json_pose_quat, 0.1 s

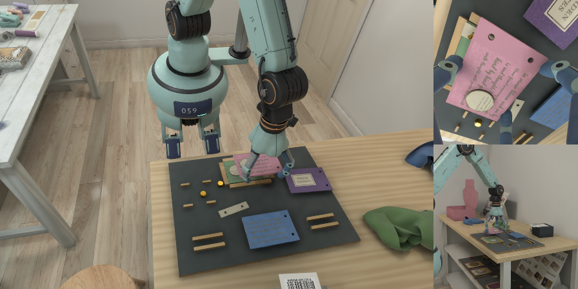R 445 131 76, 0 0 -100, 100 1 0, 97, tips 0 -65 146, 45 27 147, -45 27 147. Base. Camera 848 -93 615, -68 16 -72, 19 98 4
{"arm": {"position": [0.445, 0.131, 0.076], "rotation": [0.001, 0.702, 0.712, 0.001], "gripper": 0.097, "thumb": [0.000, -0.065, 0.146], "index": [0.045, 0.027, 0.147], "middle": [-0.045, 0.027, 0.147]}, "base": [0.000, 0.000, 0.000]}

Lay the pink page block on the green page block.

{"arm": {"position": [0.422, 0.114, 0.067], "rotation": [0.000, 0.702, 0.712, -0.003], "gripper": 0.081, "thumb": [0.000, -0.054, 0.147], "index": [0.041, 0.020, 0.147], "middle": [-0.043, 0.021, 0.146]}}
